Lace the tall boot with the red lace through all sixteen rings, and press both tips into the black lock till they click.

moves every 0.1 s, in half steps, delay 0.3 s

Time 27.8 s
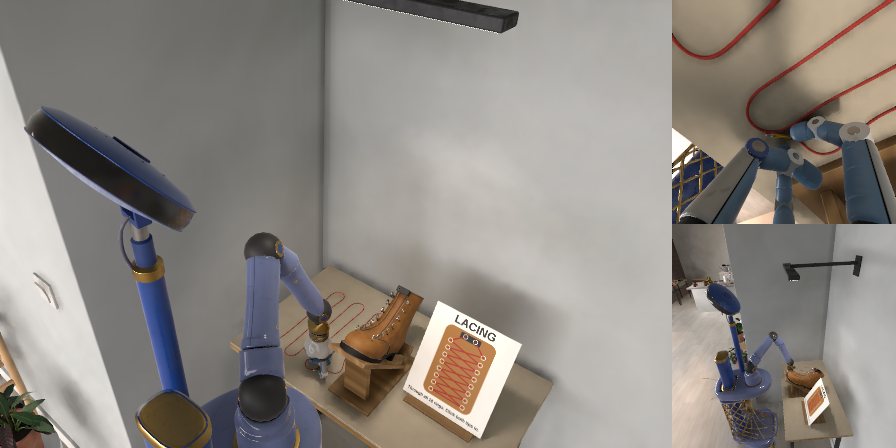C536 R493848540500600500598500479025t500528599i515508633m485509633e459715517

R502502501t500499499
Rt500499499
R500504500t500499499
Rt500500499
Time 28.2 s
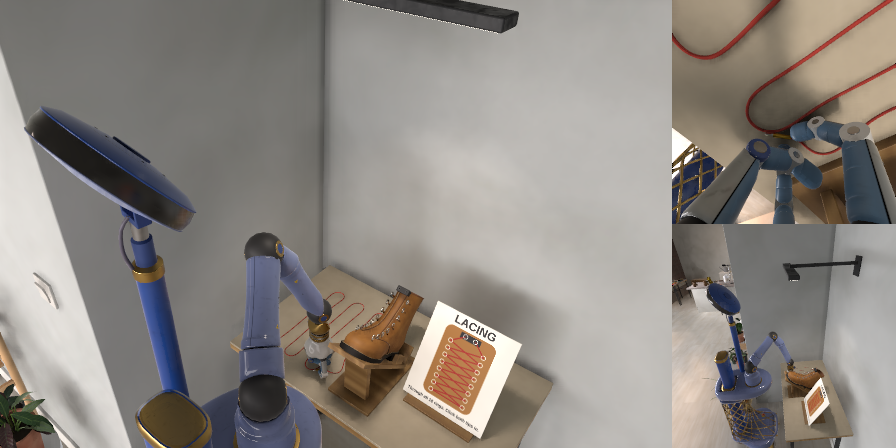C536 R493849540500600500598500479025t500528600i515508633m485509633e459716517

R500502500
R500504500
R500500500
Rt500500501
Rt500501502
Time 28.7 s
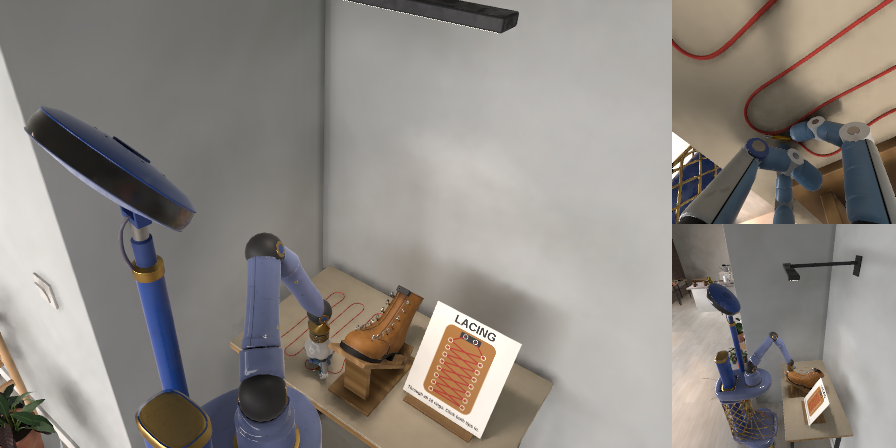C536 R493849540500600500598500479024t500527598i514508632m485508632e460716518

hold
Rt500500498
Rt500499499
hold
R499500502t500499499
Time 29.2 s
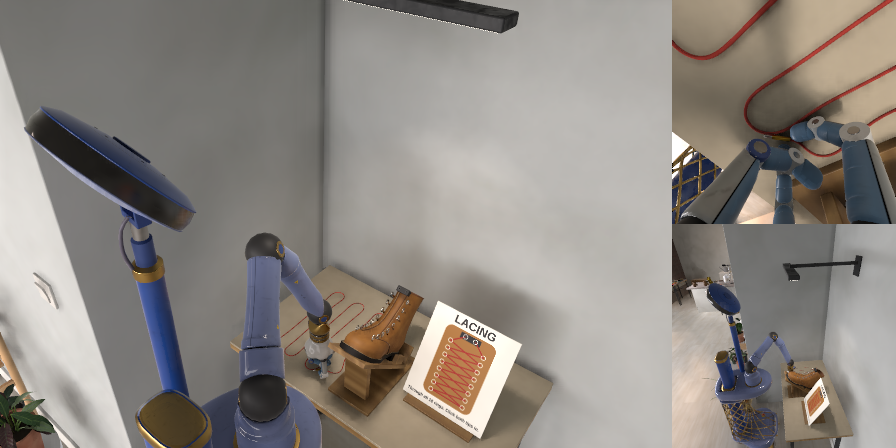C536 R493849540500600500598500479025t500527598i515508633m485509633e460716517

Rt500500499
R499500502t500501500
hold
Rt500500502
Rt500500502
Rt500500501i498499500m502499500
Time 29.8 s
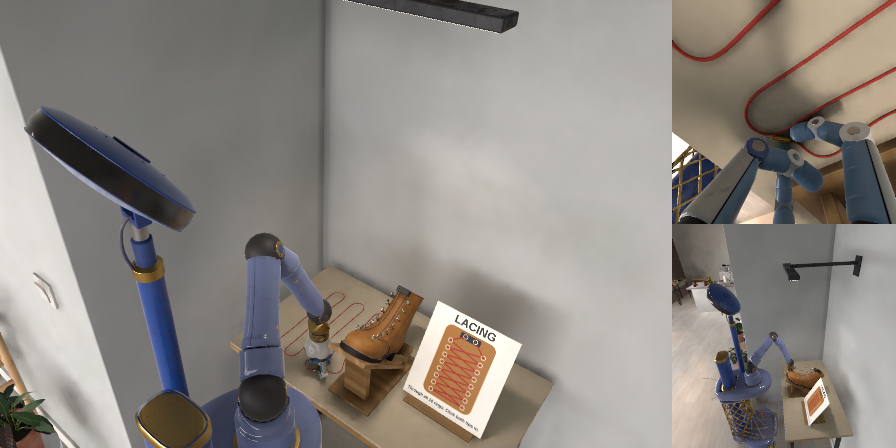C536 R493849540500600500598500479025t500528598i514508633m485509633e459716518

Rt500500498i497498501m503498501
Rt500499499
Rt500499499i496498501m503498501
Rt500499499i496498501m504498501
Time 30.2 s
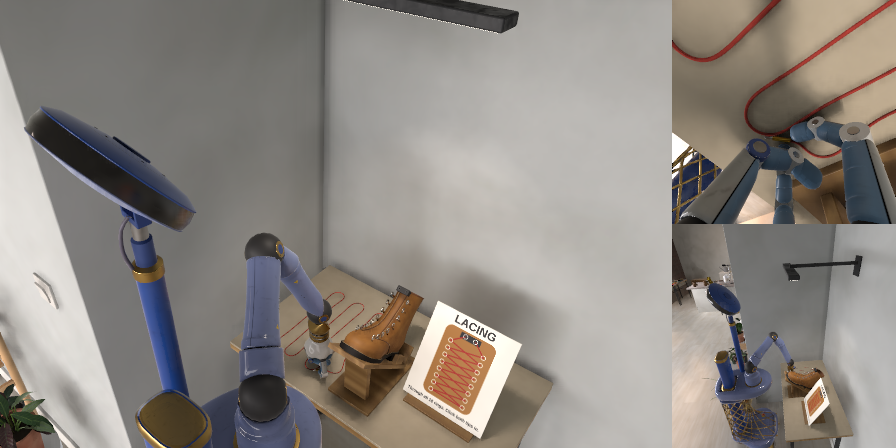C536 R493849540500600500598500479023t500527599i513508633m486508633e459716518

Rt500500499
Ri496498500m504498500
Rt500501501i496498499m504498499
hold
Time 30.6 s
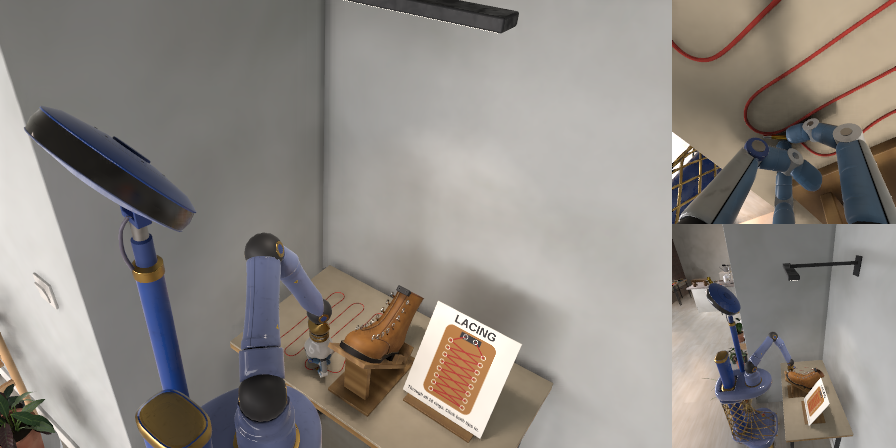C536 R493849540500600500598500479016t500526598i509505634m490506634e459716517

Rt500501502i498500500m502499500
Ri499500500
Rt500499498
Rt500499499
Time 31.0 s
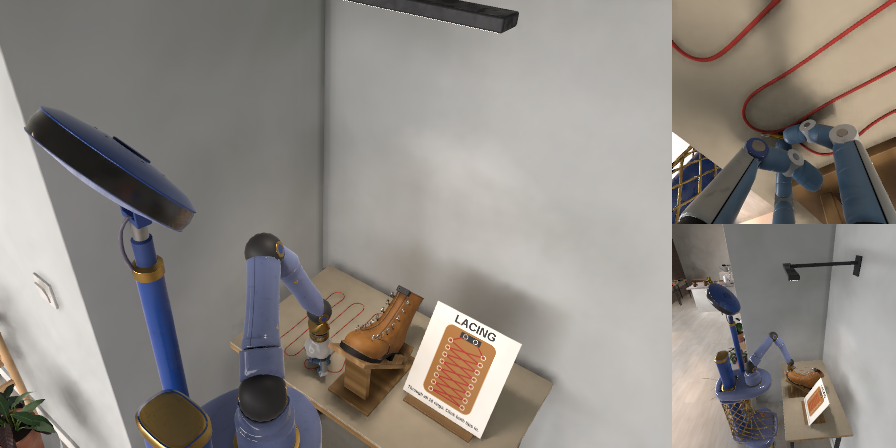C536 R493849540500600500598500479014t500527599i508504634m492504634e459716517

Rt500499499m501500500
R498492499t500500499
R498474499t500500499i499500500
R498458504500492500500t500500501
R496446505500478500500
R492438507500464500500
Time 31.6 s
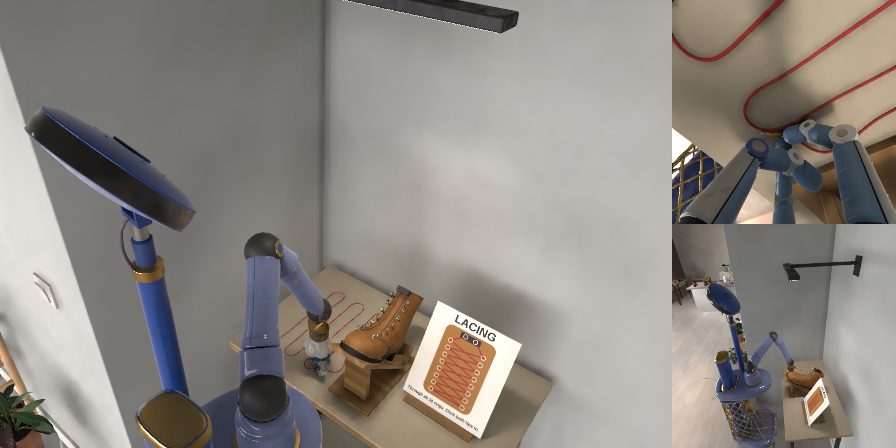C536 R493847540500600500598500479013t500527597i507504634m492504634e458714516

R493456506498470499500t500501502
R498484504498488499500t500501501
Rt500500498
Rt500499499
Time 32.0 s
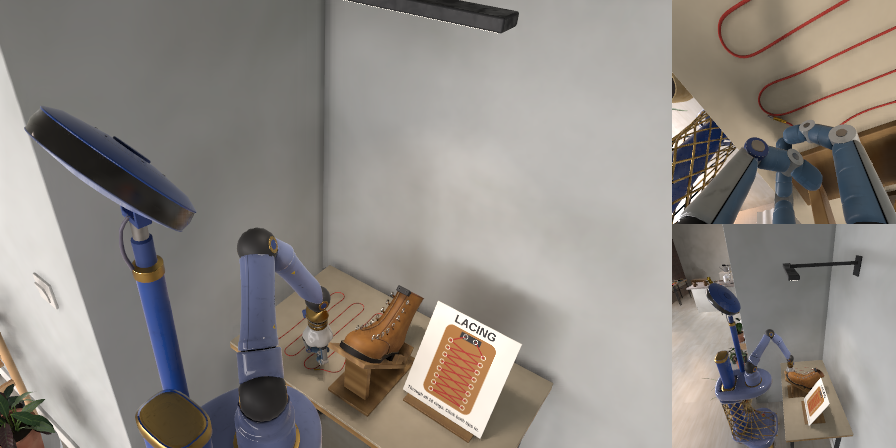C536 R492835541500600501600500498013t500527599i507504634m492504634e456707510

Rt500499499
Rt500499499
Rt500500499
hold
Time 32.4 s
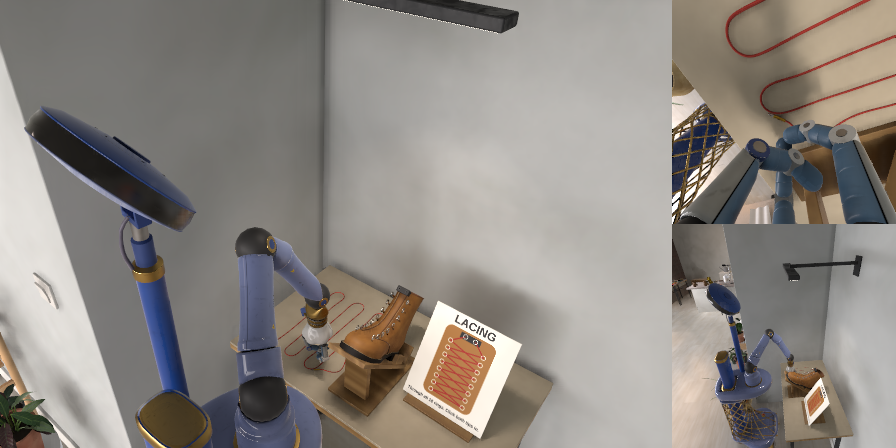C536 R492835541500600500600500499013t500527598i507504634m492504634e455707510

Rt500501501
Rt500501502
Rt500501502
hold
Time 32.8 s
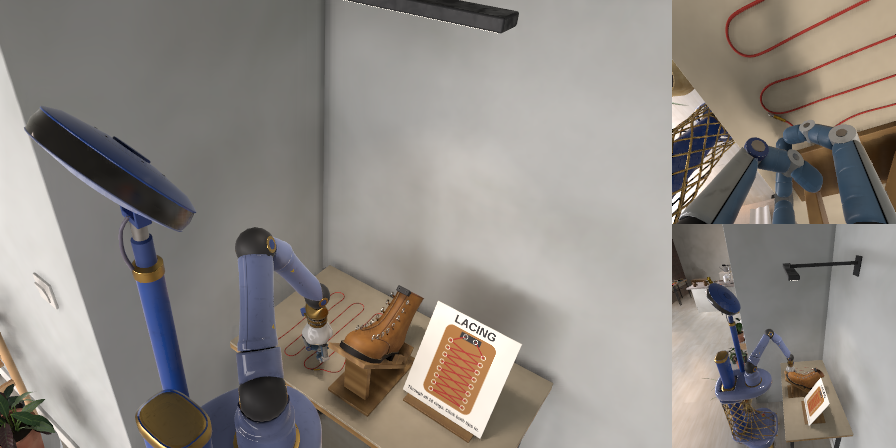C536 R492835541500600500600500499013t500527598i507504634m492504634e455707510

Rt500499499
Rt500499499
hold
Rt500500499
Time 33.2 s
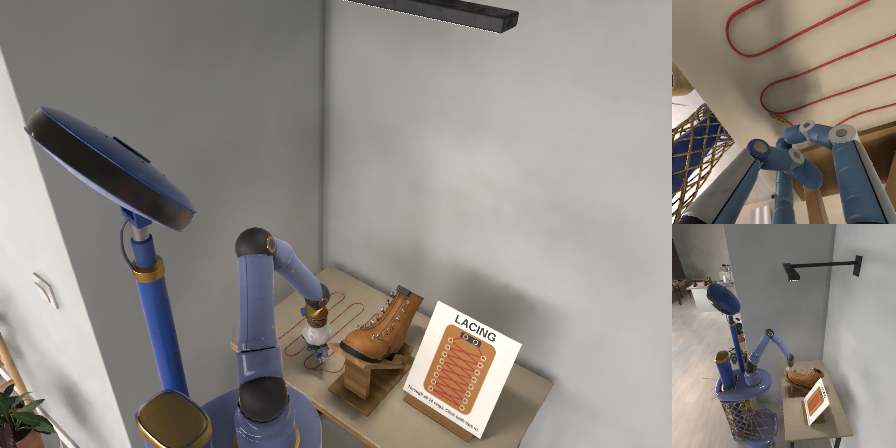C536 R492835541500600500600500499014t500528599i507504634m492504634e455707510

hold
hold
Rt500500501
Rt500500502
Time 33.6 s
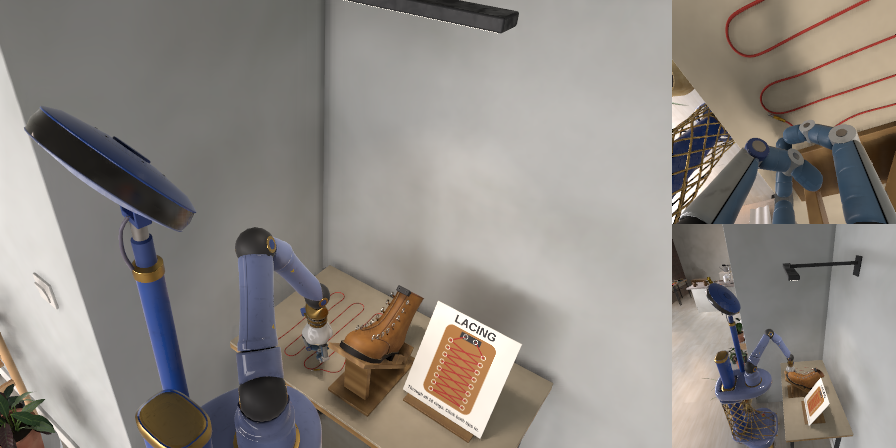C536 R492835541500600500600500499013t500527598i507504634m492504634e455707510

hold
hold
Rt500500498
hold
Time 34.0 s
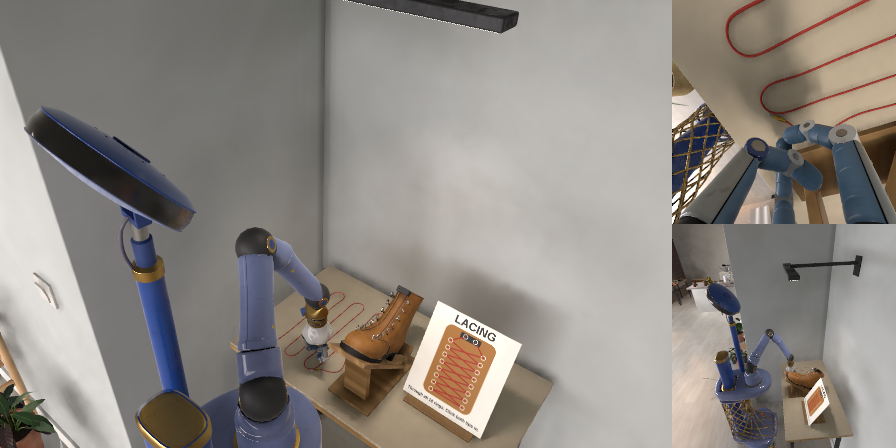C536 R492835541500600500600500499013t500527599i507504634m492504634e455707510

hold
hold
hold
R506514492500504500500t500496508i497498499m504498499
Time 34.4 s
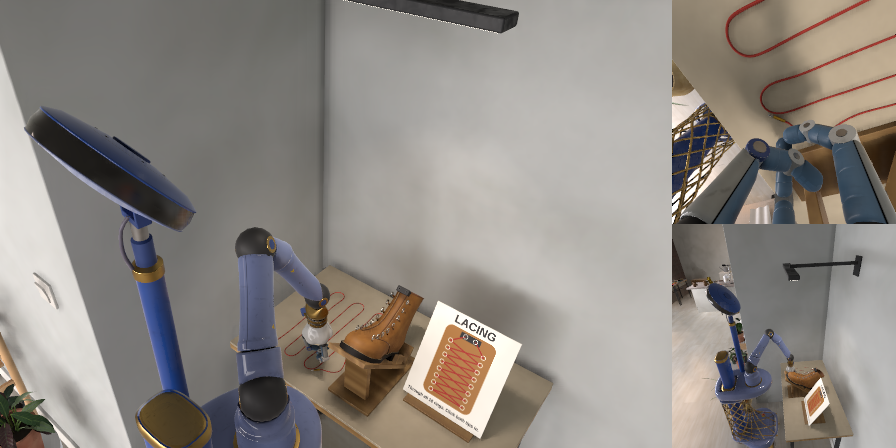C536 R492835541500600500600500499013t500527597i507504634m492504634e455707510

R510530483500506500500t500471532i502501499m499501499
R512534479500508500500t500463531i507504499m494504499
R510530483502506501500t500467522i508505499m492505499
R507516490t500480511
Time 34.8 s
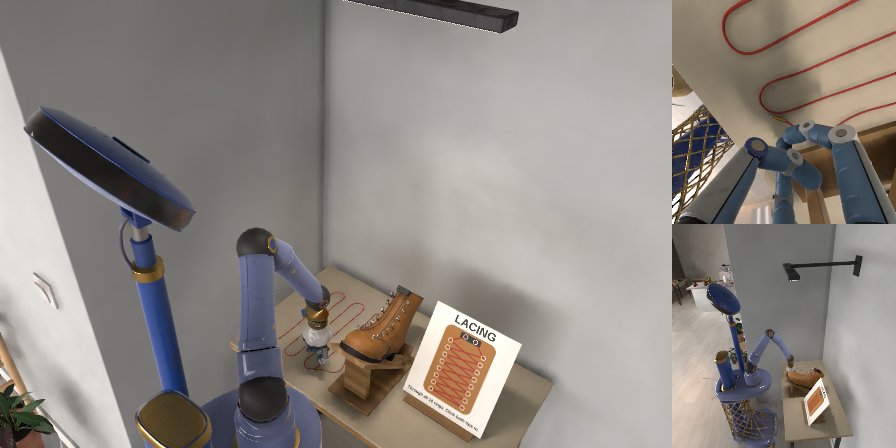C536 R493839540500600500600500497008t500521608i507503634m493504634e457708512

Rt500487506
R500500500t500493503
hold
Rt500504504
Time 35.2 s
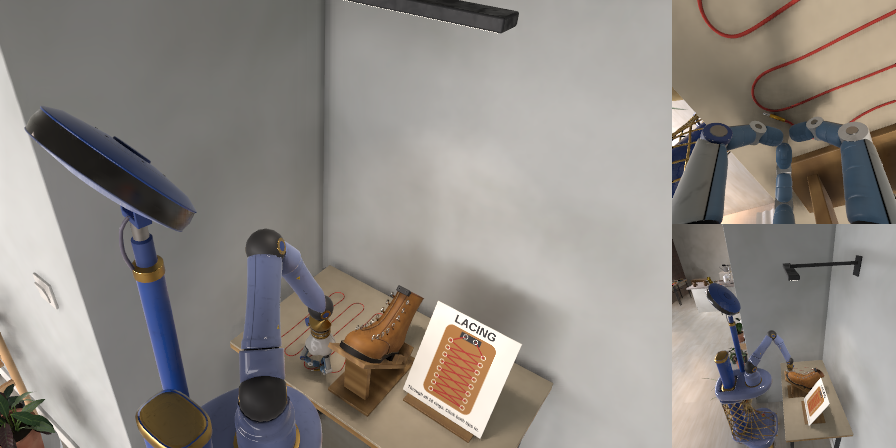C536 R494843537500600501600500494014t500487632i514508633m486508633e461710513

Rt500504504
Rt500509497
Rt500510495
Rt500510495
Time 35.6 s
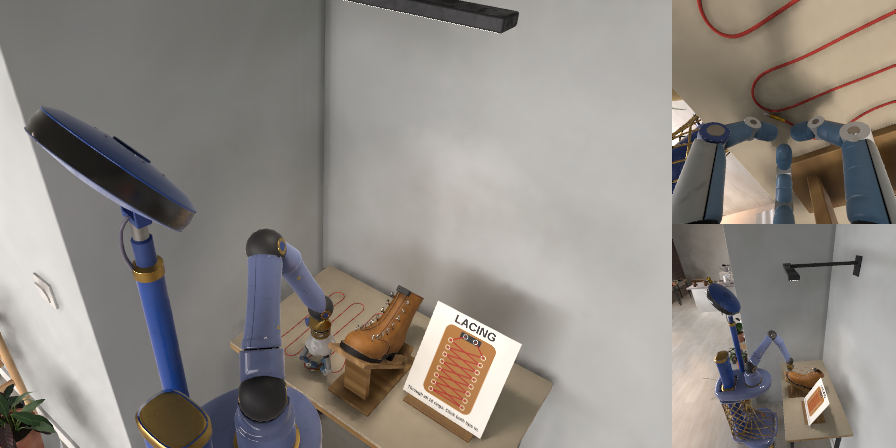C536 R494843537500600501600500494016t500486636i515508633m485509633e461710513

Rt500510494
Rt500509494
Rt500509494
Rt500509493
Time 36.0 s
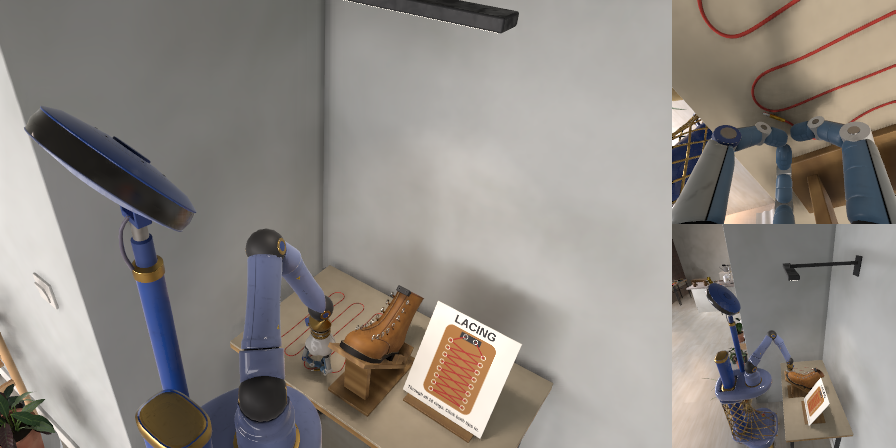C536 R494843537500600501600500494008t500498630i515508633m485509633e461710513

Rt500509493
Rt500508493
Rt500508492
Rt500508492
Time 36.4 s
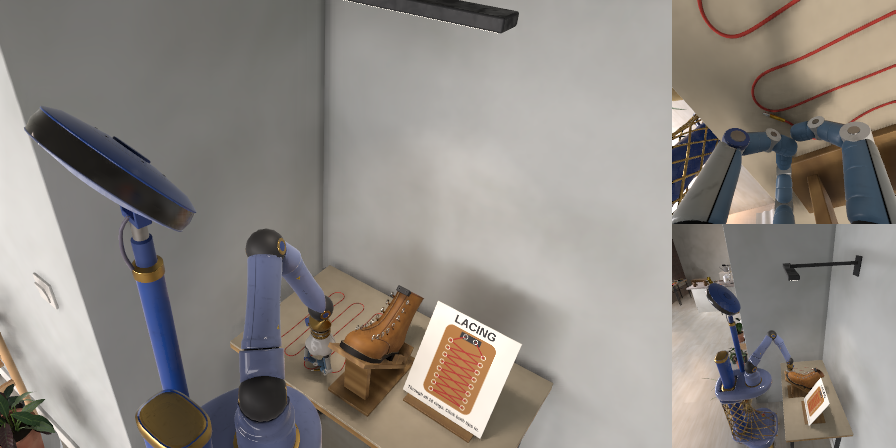C536 R494843537500600501600500494014t500511620i515508633m485509633e461710513

R500500500t500507492
R498510504t500507492
R495522506t500506491
R494526508t500506491
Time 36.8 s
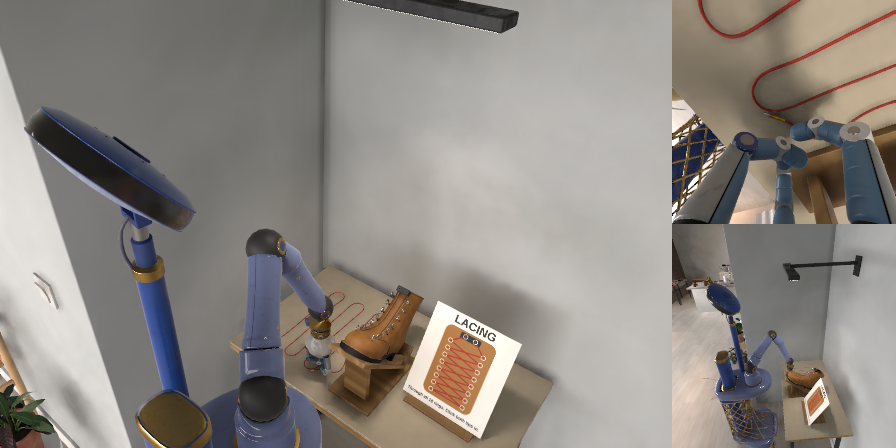C536 R494843537500600501600500494019t500519612i515508633m485509633e461710513

R494522508t500505492
R498512505t500503495
hold
R500500500t500501500
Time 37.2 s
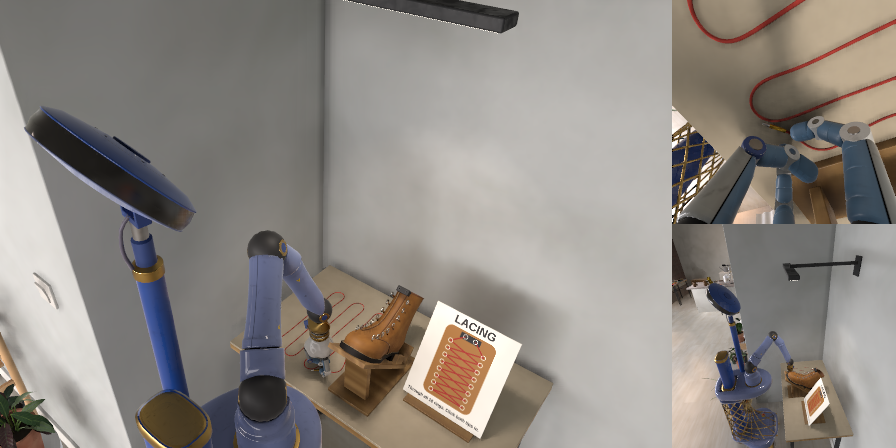C536 R493847539500600500600500494024t500526602i515508633m485509633e462714516

Rt500500501
hold
Rt500499499
R500502500
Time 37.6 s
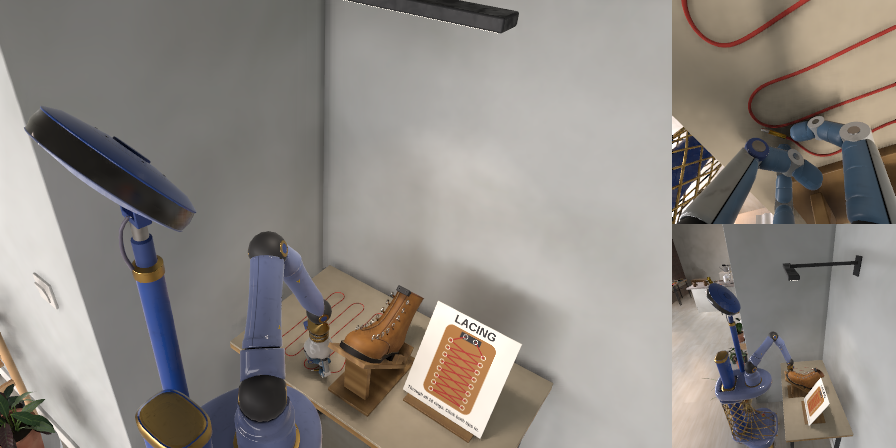C536 R493848539500600501600500494025t500528600i515508633m485509633e462714516

hold
R500504500t500500498
Rt500500499
R500502500
R500502500t500500501
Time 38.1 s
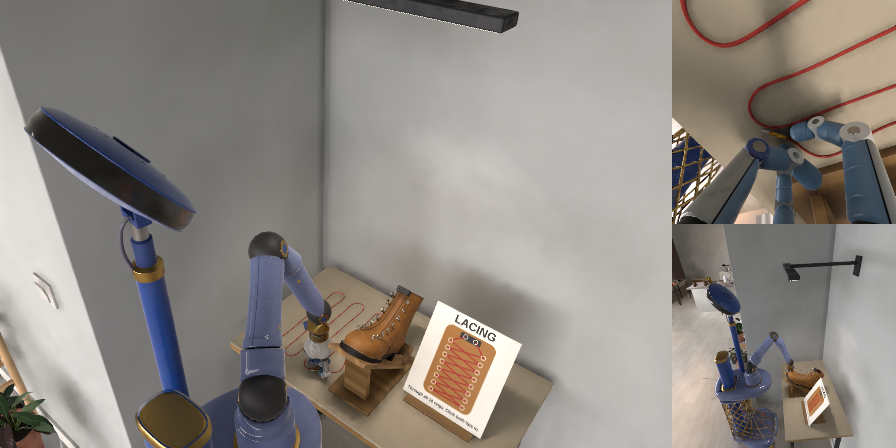C536 R493849539500600501600500494025t500527599i515508633m485509633e462714517

R500504500
R500504500t500501502
R500498500
Rt500500498
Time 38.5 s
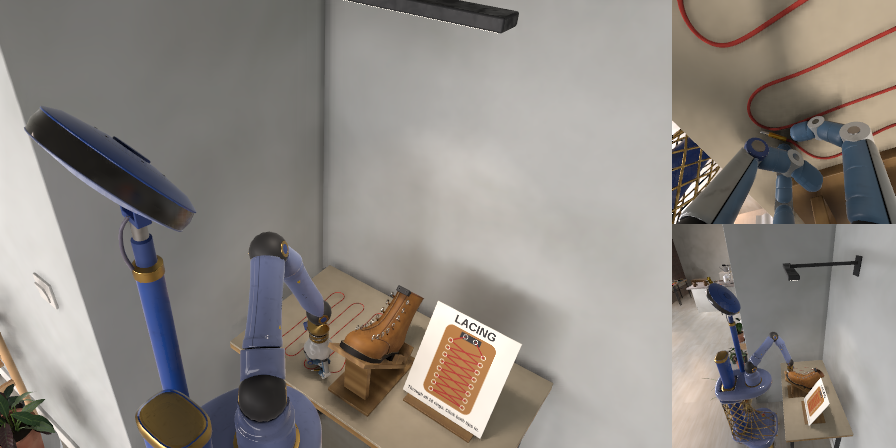C536 R493849539500600501600500494025t500527598i515508633m485508633e462715517

Rt500499499
hold
R500500500t500499499
Rt500500499
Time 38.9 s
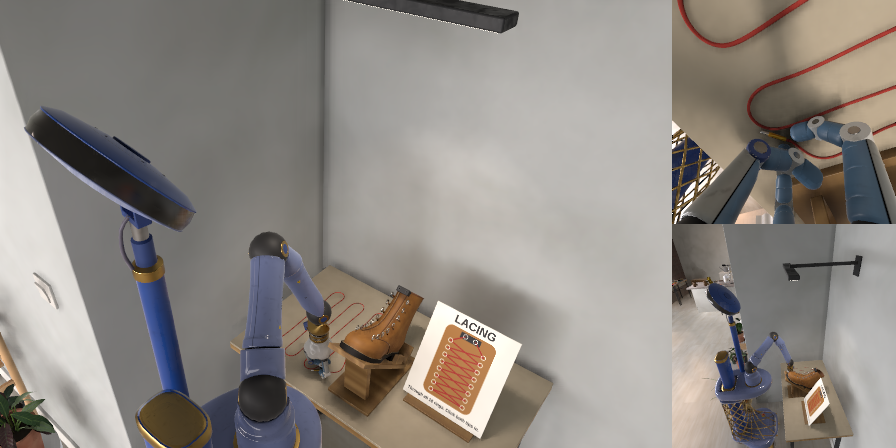C536 R493849539500600501600500494025t500527598i515508633m485509633e462715517

hold
R500502500t500500501
R500504500t500500502
R500500500t500501502
hold
Rt500500498
Rt500499499
